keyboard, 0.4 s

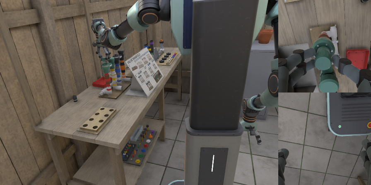R 517 766 863, 0 100 0, -99 0 11, 126, tips 0 -75 146, 12 74 147, -12 74 147. L -278 378 1367, 0 100 1, -84 0 54, 27, tips 0 21 145, 12 -24 146, -12 -22 147. Base. Camera 1451, -3 43 90, 100 8 0

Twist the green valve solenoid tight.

L> d1 r1 s2 q50 z4 thumb 0 3 0 index 0 2 0 middle 0 -1 0
